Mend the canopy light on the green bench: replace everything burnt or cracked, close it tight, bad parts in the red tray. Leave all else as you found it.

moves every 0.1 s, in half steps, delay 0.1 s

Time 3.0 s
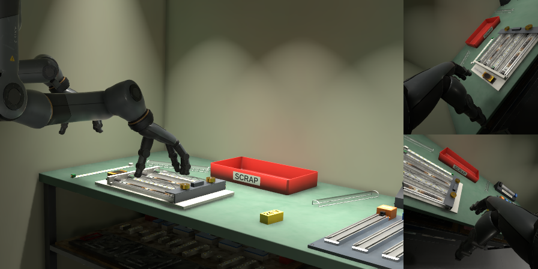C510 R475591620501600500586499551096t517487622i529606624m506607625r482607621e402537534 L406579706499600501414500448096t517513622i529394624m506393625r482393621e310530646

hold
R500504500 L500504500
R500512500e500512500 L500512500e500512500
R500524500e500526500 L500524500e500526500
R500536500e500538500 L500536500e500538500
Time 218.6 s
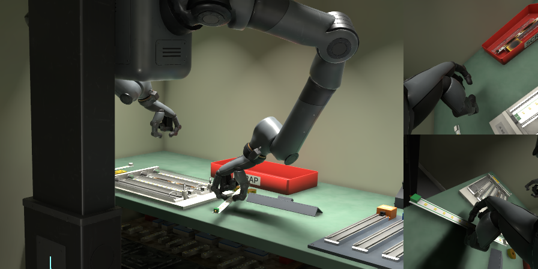C510 R522615643501600500412500547005t518530608i525558609m506545565r487542558e574504582 L469590747500600500428500431014t518475608i526433609m506456574r487460566e382495697

hold
hold
R500486500
R500472500500502500500
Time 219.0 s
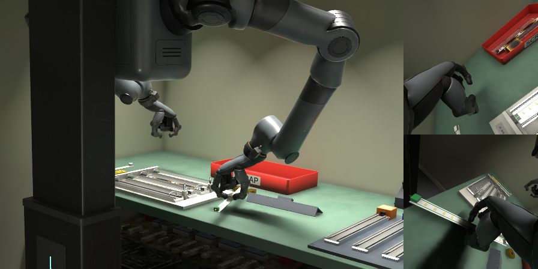C510 R522614643500600500412500547005t518530608i525558609m506545565r487542558e574504582 L469590747500600500428500431014t518475608i526433609m506456574r487460566e382495697

R498454498500510500500
R497446494498520498500
R493456489497534496500
R490474485495550493500
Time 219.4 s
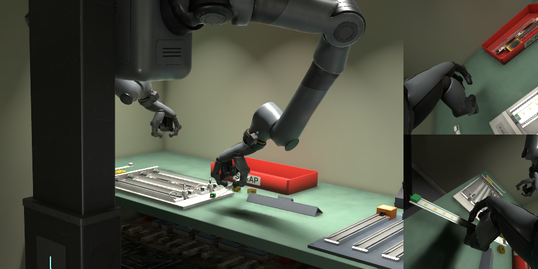C510 R522605643501600499418502557005t518530608i525558609m506545565r487542558e576496581 L469590747500600500428500431014t518475608i526433609m506456574r487460566e382495697

R488490482495560493500
R488496482493568493500
R488500482493570491500
R488500482493570489500e498518504
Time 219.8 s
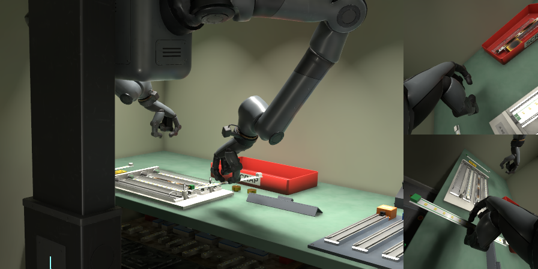C510 R520602639504600493452508587005t518530608i525558609m506545565r487542558e576488582 L469590747500600500428500431014t518475608i526433609m506456574r487460566e382495697

R488500480493570491500e503544474
R489500478491570493500e501564464
R491500479491570495500
R492500481490570497500
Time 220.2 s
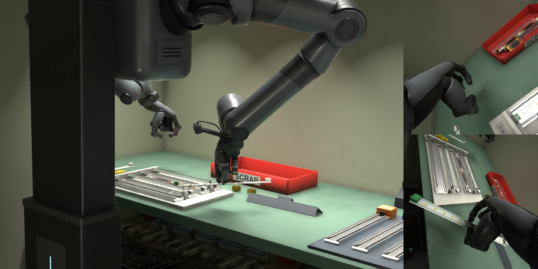C510 R517602634504599484503516599005t518530608i525558609m506545565r487542558e576496579 L469590747500600500428500431014t518475608i526433609m506456574r487460566e382495697

R492502483490568499500
R490502485490568501500e487544506
R490500483490570501500e485542510
R490504481488568498500e483546508
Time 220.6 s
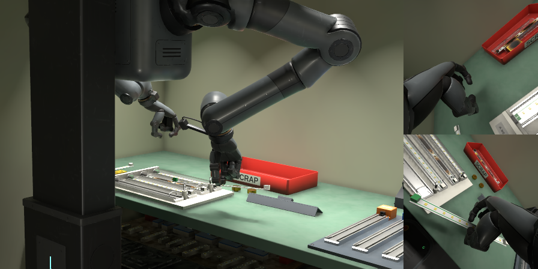C510 R515603630493597478551523583005t518530608i525558609m506545565r487542558e574506578 L469590747500600500428500431014t518475608i526433609m506456574r487460566e382495697

R494528485490552499500e481548508
R495550491494532499500e479546507
R497548496498516500500e483534506
R498534500
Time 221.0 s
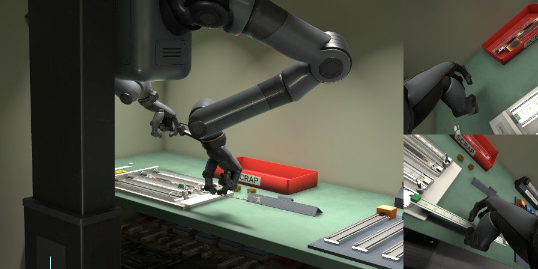C510 R513610627485596475575527560005t518530608i525559609m506545565r487542558e570515580 L469590747500600500428500431014t518475608i526433609m506456574r487460566e382495697

R500518500
hold
hold
hold
hold
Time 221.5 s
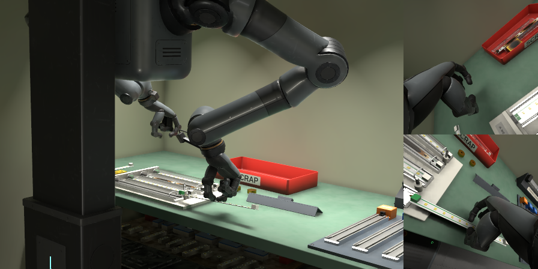C510 R513613627485596476576527559005t518530608i525559609m506545565r487542558e569518580 L469590747500600500428500431014t518475608i526433609m506456574r487460566e382495697

R498500502
R496502503502500502500
R493506505
R491510507
R493512507
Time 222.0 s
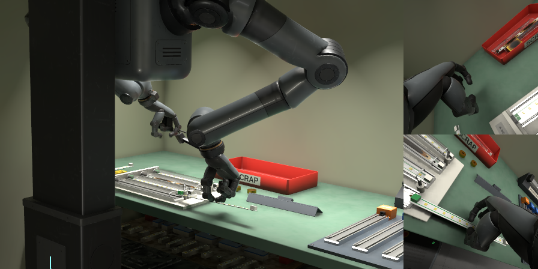C510 R512614628484596476576527560005t518530608i525559609m506545565r487542558e568519580 L469590747500600500428500431014t518475608i526433609m506456574r487460566e382495697

R496512503
R498508502
R500504500
R504502502
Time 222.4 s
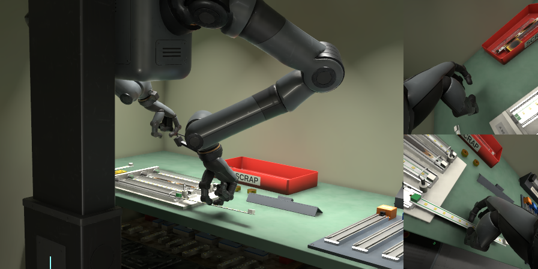C510 R511616629484596476576527560005t518530608i525558609m506545565r487542558e567521581 L469590747500600500428500431014t518475608i526433609m506456574r487460566e382495697

R507500505502498498500
R504500502511498489500
R500502498521500480500e488520502
R495504495527500475500
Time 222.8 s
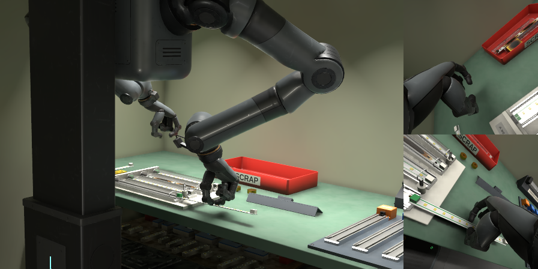C510 R512616629490598482576520562005t517530608i525558609m506545565r487542558e567522581 L469590747500600500428500431014t518475608i526433609m506456574r487460566e382495697

R494502497527498477500
R492502497518500486500
R492502501507500495500
R489500507
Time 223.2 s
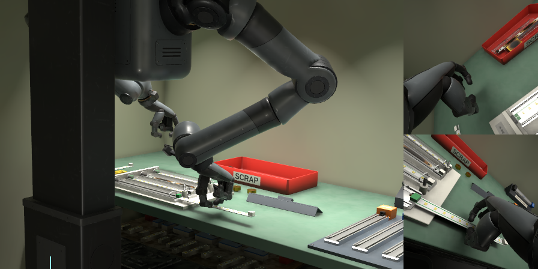C510 R511617629503600497578500563005t517530608i525558609m506545565r487542558e563527581 L469590747500600500428500431014t518475608i526433609m506456574r487460566e382495697

R486500512
R480500516502500502500e490508517
R473500521503500504500e488508519
R468498526e481514522
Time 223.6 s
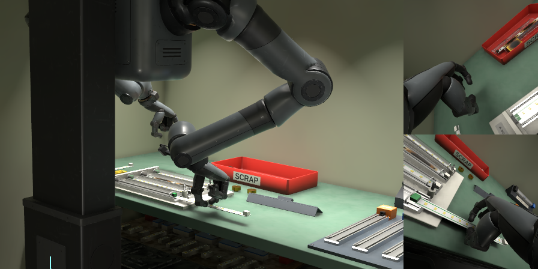C510 R508617632502600498577500564005t518530608i525558609m506545565r487542558e561529584 L469590747500600500428500431014t518475608i526433609m506456574r487460566e382495697

R462498531502500502500e475518525
R457500537e468522528
R457500539e466520530
R461498533e470516526
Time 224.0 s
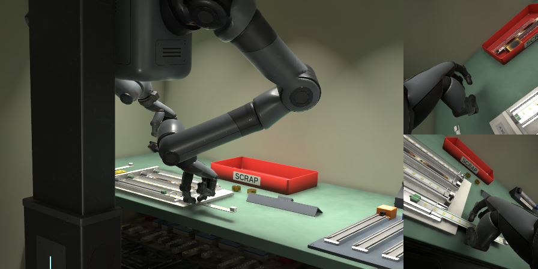C510 R499617639501600499577500564005t518530608i525558609m506545565r487542558e556533589 L469590747500600500428500431014t518475608i526433609m506456574r487460566e382495697

R468498526502500502500e475512521
R482498516
R493498505
hold
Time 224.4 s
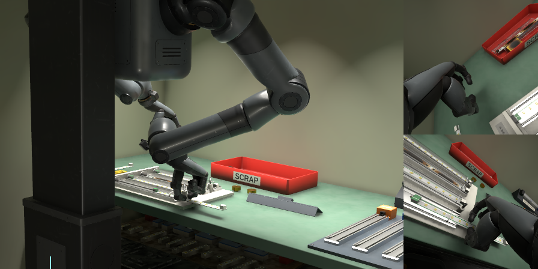C510 R494617644500600500577500563005t517530608i525558609m506545565r487542558e551536593 L469590747500600500428500431014t518475608i526433609m506456574r487460566e382495697

Rt501505498i499495498
Li500500501
Lt499502503i500496506m500500504
Lt499512511i501484514m500495522
Lt499527515i502470515m500472543
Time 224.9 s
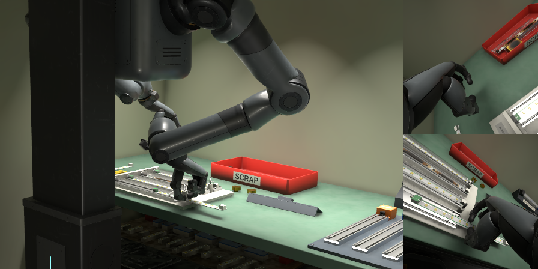C510 R494617644500600500577500564004t517530608i525558609m506545565r487542558e550536593 L469590747500600500428500431016t517476610i526430613m506456577r487460566e382495697

Lt500533510i503470508m500448544
Li502478500m500444527
Lm500462507
Lt500506499m500482500
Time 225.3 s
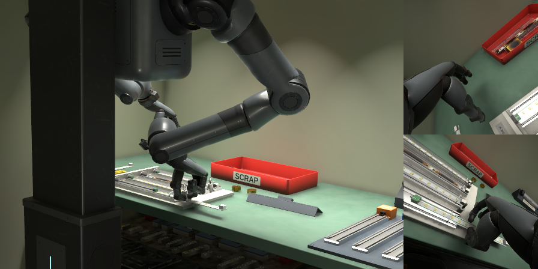C510 R494617644500600500577500564004t517530608i525558609m506545565r487542558e551536593 L469590747500600500428500431093t517509623i529396624m506404626r487460566e382495697

hold
hold
Rt501504499i500496498 L491502491t500497501i500503501m500502500
Rt500501499i500499499 L479504477500502500500t500492502i499508501m500508499
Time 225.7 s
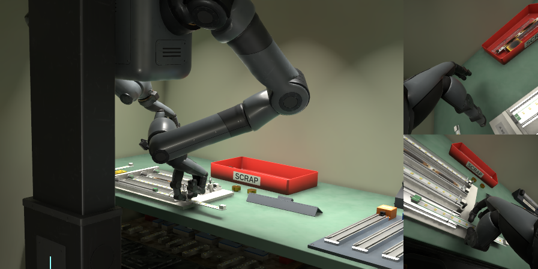C510 R494617644500600500577500564004t517530608i525558609m506545565r487542558e551536593 L469590747500600500428500431096t516513622i529394623m506393625r487460566e382495697

Rt500499500i500501500 L461508457500504500500t500487501i499511501m500511499
R500498500t500498500i500502500 L444512436t500489501i499512500m500511500
R500488500t500497500i500503500 L428516420500504500500t500488500i499512500m500513500
R500474498t500494500i501508500m500499504r500499503 L419518411500506500500t500488500i499512500m500512500e449466457
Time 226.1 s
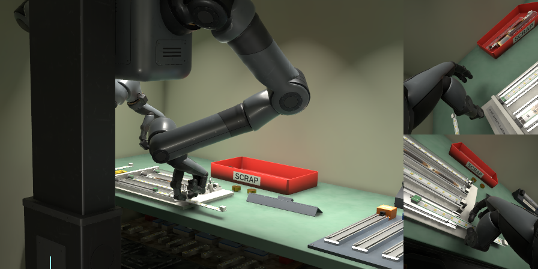C510 R494616644500600500577501564006t517529608i525559609m506545565r487542558e551536593 L459592736500600500427500432077t517500624i528407625m506405624r487460566e375493692

R500458498t500490500i501513500m500499507r500498506 L417518409500506500500t500489500i499512500m500512500
R504448497t500486502i502516500m500499507r500498507 L419518409500504500500t500489500i499512500m500512500
R524458471502488500500t500483509i502517507m500500506e542468483 L426518416500504500500t500490500i499512500m500512500
R546476439504476502500t499484514i501517514r500500503e568446458 L435516427500504500500t500490500i499512500m500512500
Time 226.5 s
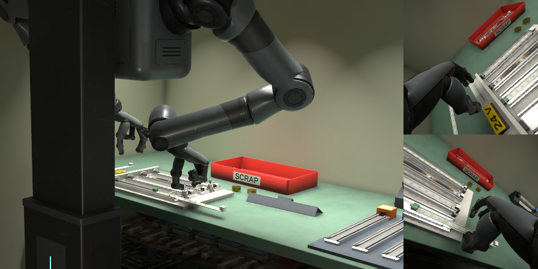C510 R494607643499600500577500564025t517517609i526574610m506544572r487540564e553533593 L442596717500600501424501435049t517487624i526422625m506421625r487460566e365487682

R566492414508466503500t500490512e579428434 L453512446t500491500i499512500m500512500
R575498403507462505500t500496505m500500501e577426391 L470508466498502502500t500491500i500505500m500510500
R575502401507462505500t500499502e563432343 L486504484t500490500i500505500m500505500
R571502402507464505500t500499500e537430321 L495500495t500499500m500501500
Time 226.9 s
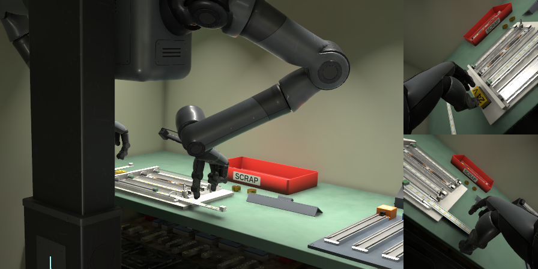C510 R508605625497600504558498581045t517504622i527589623m506544574r487540566e569520578 L433599707500600501423501437025t517476624i525434625m506435625r487460566e360483677

R564502409507466505500t500499500e515422339 Lt501496499i500506499m500503499r500500498
R554502426507470505500e496426370 Lt500497500i500501500m500502500r500500501
R534512452504480502500e490458420 Lt500496499i500501499r500500501
R515522478e493494473 Lt499500500i500498500
